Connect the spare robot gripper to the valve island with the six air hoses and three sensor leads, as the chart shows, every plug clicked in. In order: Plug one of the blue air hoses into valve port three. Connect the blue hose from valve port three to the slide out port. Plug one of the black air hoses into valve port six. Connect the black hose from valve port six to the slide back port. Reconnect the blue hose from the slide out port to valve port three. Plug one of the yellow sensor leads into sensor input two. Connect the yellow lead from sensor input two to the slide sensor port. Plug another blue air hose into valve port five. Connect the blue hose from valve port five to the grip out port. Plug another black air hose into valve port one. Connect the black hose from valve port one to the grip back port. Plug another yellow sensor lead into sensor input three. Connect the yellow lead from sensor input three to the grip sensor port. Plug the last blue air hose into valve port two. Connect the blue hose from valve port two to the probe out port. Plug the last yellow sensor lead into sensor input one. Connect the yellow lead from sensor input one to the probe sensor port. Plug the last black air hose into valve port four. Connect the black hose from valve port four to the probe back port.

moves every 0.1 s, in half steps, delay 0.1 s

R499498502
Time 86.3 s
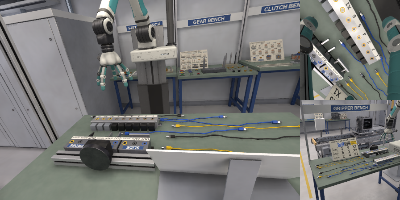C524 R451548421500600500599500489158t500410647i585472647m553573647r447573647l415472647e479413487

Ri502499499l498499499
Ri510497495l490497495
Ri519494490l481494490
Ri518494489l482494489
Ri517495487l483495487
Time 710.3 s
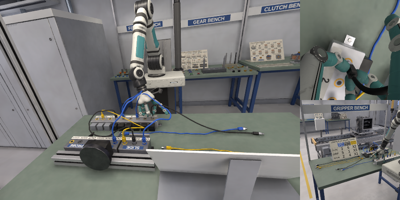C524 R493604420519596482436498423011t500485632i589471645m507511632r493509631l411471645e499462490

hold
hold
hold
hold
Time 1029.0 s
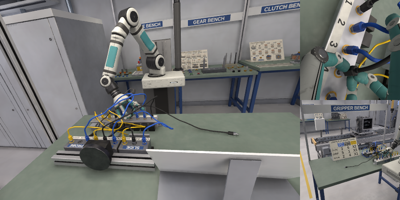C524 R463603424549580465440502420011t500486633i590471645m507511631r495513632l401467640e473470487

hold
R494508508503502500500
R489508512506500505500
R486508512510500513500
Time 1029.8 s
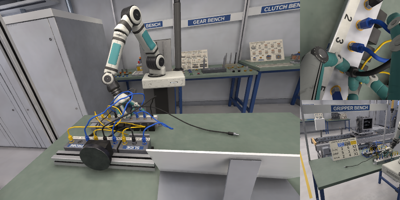C524 R461604426537590475440503420011t500486633i592471644m509510631r498513631l401467640e479467488

R495506506505500506500
hold
hold
hold
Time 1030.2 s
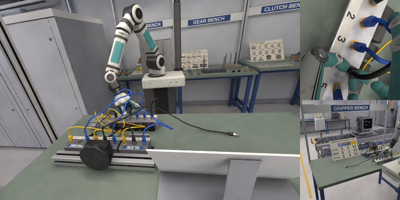C524 R461604426533592478440503420011t500486633i593471644m509510631r498513631l401467640e480467488

hold
hold
hold
hold
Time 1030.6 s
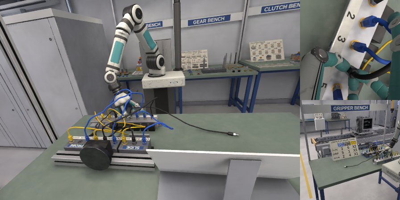C524 R461604426533592478440503420011t500486633i593471644m509510631r498513631l401467640e480467488

R492506507499500492500t500515488i497500501m492491493r502488492
R491506506496500482500t500520482m489487488r505484487
R491510506t500521481m488486487r505483486
R494514505i498502501
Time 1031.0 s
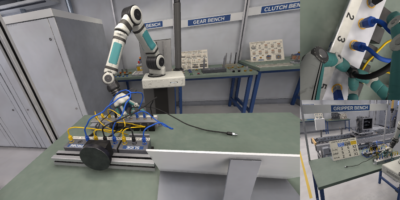C524 R461604426540588477440506420011t500486633i591469644m509510631r498513631l401467640e477469487

R494516505
R494516505
R495518506
R496520505501500498500
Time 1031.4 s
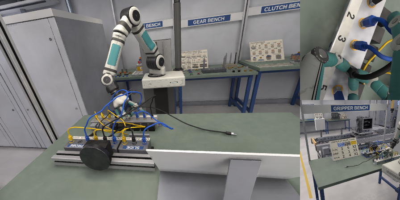C524 R460605426540588476440506420011t500486633i593470643m509510631r498513631l401467640e476469487

R496520505
R496520505
R496516505
hold
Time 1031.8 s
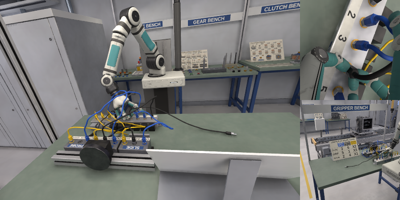C524 R460607426541588476441506420011t500486633i594470642m509510631r498513631l401467640e475470486

hold
hold
hold
R496510505t500520482i496500502m489487488r506486487
R496506505t500514488i504498498m492492493r503490492l496499497
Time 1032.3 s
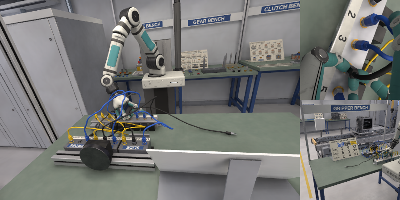C524 R460607426541588476441506420011t500486633i594470642m509510631r498513631l401467640e475470486

R496498505500502503500t500501496i514495491m499501499r497500498l489497491
R496488505499502504500t500499499i513495491m500502502r494500501l490497492
R496468502500500510500t500495499i513495490m502505502r491503501
R494448501502500517500t500497500i512496489m501503501r493503502
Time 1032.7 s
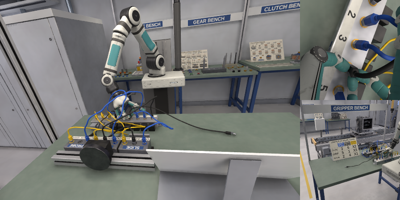C524 R460605426539589476440505420014t500485632i605465635m510512632r495512631l393465635e478468488

R493432502509500524500t500494500i511497490m503505500r491505501l496499496
R492422507517500528500t500498500i509498492m501502500r494503501l496499496
R491416516519500527500t500496500m502503500r494505500
R488418526518500526500t500499500
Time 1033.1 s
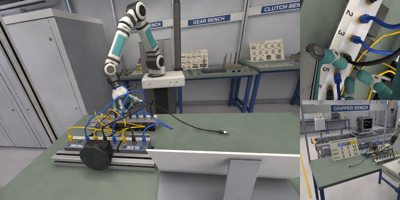C524 R458591427522596484440501420026t500479632i616462625m512516633r486517633l391465633e490460498

R492430547514494521500t500496500i501500499m503504500r495506500
R499446567511488516500t500498500i498501502m502502500r498504500
R504464581507482510500t500495500i497501503m503504500r497506500
R510480583507480508500t500495500i497501504m503504500r497506500
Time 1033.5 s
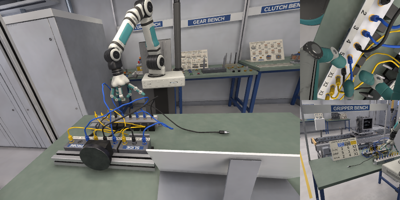C524 R457577438509599494445499417036t500476632i616463626m514520633r482523633l390465632e501456512

R511492566505484504500
R507496543503488502500r500501500
R502500521m501501500r503497500
R500500507
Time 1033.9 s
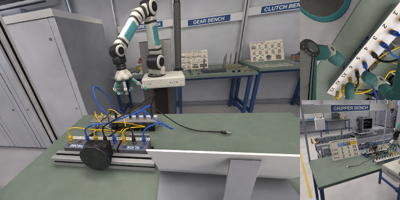C524 R459575450506600497454500411045t500471632i613463629m517523633r480527633l390465632e506455519

hold
hold
hold
hold
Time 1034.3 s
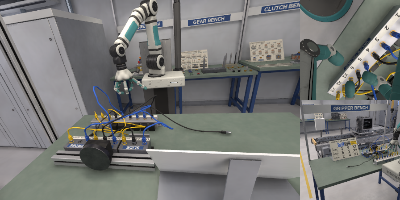C524 R458575451506600497454500411043t500471632i613463629m517523633r482524633l390465632e506455519

R500500500
R501502498
hold
hold
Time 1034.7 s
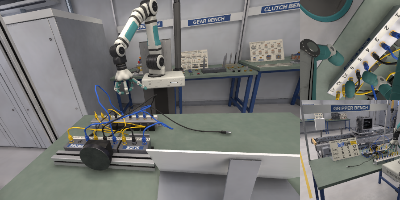C524 R459576450506600497454500411043t500471632i613463629m517523633r482524633l390465632e505455519

hold
hold
R515500504502494501500
R538498506500486503500
R570498510501476506500
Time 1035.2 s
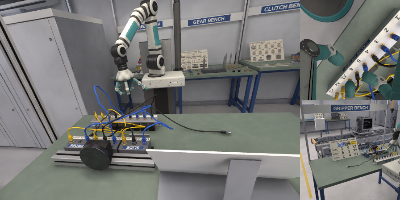C524 R462576451505600498459500409043t500471632i613463629m517523633r482524633l390465632e507455521

R599498512502468507500r501499500
R620500508502464507500
R630502501502464504500t500501500m499499500r501499500
R634506491502468501500
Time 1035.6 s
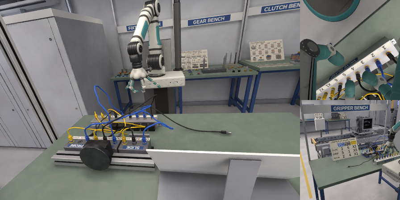C524 R487576452499600500483500402042t500471632i613463629m517523633r483523633l390465632e511455532

R635508484500474500500r501499500
R635510477500476497500
R633510473501476496500t500501500
R627512468500470497500
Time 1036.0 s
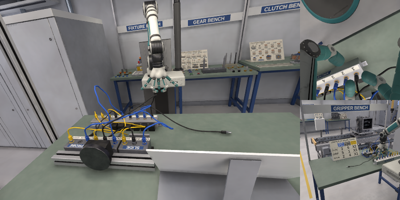C524 R516578448498600501502501400040t500472632i613463629m516523633r484522632l390465632e508455529

R618512464500462497500
R605512457501448496500
R593514450501434496500t500501500m499499500r500499500
R585516444500426497500t500502499i499500501m499498499r501498499l497499497
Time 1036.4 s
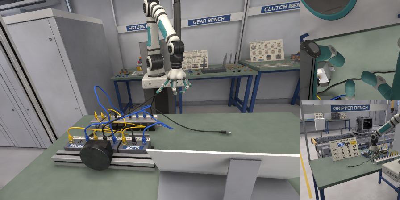C524 R541581437498600500545501411038t500473632i613463629m516522633r484522632l390465632e512455513

R582516442500422497500t500501500i499500500m499499500r500499500
R579516442500420497500i499500500l496499496
R576516442500420497500t500500501i501500499r501500501l497499497
R573518440500420497500t500501499i501500500m499499499r501499499
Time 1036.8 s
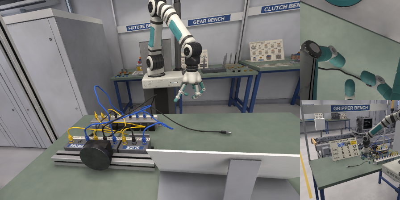C524 R556585426499600500583501445037t500474632i612464629m515521633r484521633l390465632e521459498

R569520439500422497500t500501500i501500500m499499500r501499500
R561524436498422499500
R551528433498420499500
R543534430498420499500t500501499i499500501m499499499r501499499
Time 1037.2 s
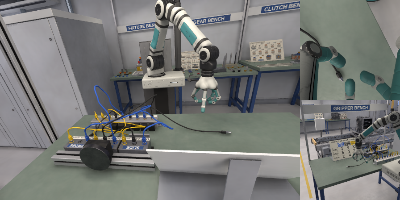C524 R570590411499600500600501501034t500475632i613464629m515521632r485520632l390465632e530467483

R540536427498422499500t500500501m500499500r500499500l496499496
R538536426498422499500
R537536428498422499500t500500501l497499497
R532534434498426499500l496498496
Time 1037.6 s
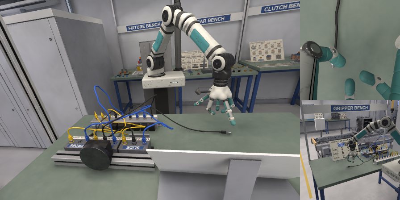C524 R579598395499600500582501557034t500475633i612463630m515520632r485520632l390465632e538479470

R529528442498436499500
R520520457498454499500
R512512474498470499500i500500499l499500499
R504504488498486499500
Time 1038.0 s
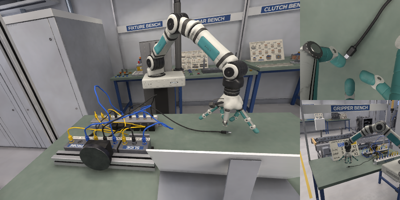C524 R584604385499600500556500583033t500475633i612464630m515520632r485520632l387463629e542488462

R500498497498496499500i501500499
Ri502499498l498499498
hold
Ri504499496l498499498
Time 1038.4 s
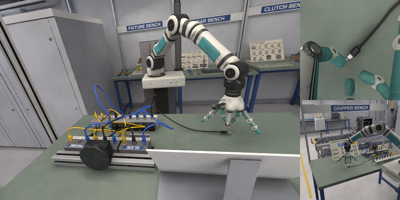C524 R584604385500600500554500584033t500475633i610464632m515520632r485520632l388463630e542488462

R499498502
hold
R498496503
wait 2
R499498502
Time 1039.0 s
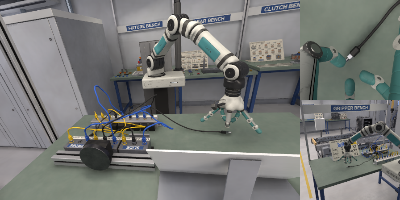C524 R584604385500600499555501584033t500475633i611464631m515520632r485520632l387463629e542488462

hold
R498504503500496500500t500501499m499500500r501500500
R496516505500490500500
R492530507500484500500i502499498
R490542510500478500500t500503499i501499499m499498499r501498499l502501501
R490548510500476500500t500501500i502499498m500499500r500499500l501500500
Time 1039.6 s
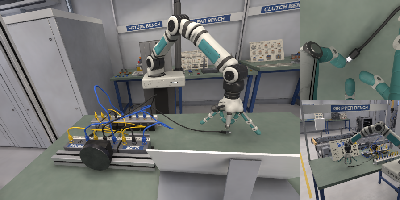C524 R583609386500600500547500588032t500476632i611464631m514520632r486520632l387463629e542490461

R491548508498478499500t500503499i500500499m498497499r502497499l502501502
R492540507498482499500t500499501i502500498m500500501r500500501l498500499
R495530506l499500499
R498516503
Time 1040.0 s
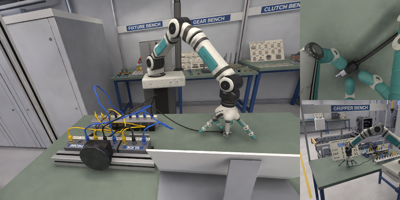C524 R582619387500600499533501594029t500478632i610465632m513518632r487518632l387464629e543493458

R498506503500500500500
Ri504498496
R499498502
Ri503499497
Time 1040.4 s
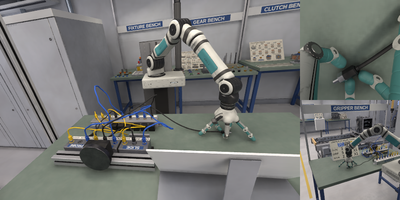C524 R582620387500600500533500594030t500477633i611464631m513518633r486518633l388464629e543494458

Ri501500499
R499498502500498500500
Rt500504500m498497500r502497500
Rt500505500m497496500r503496500
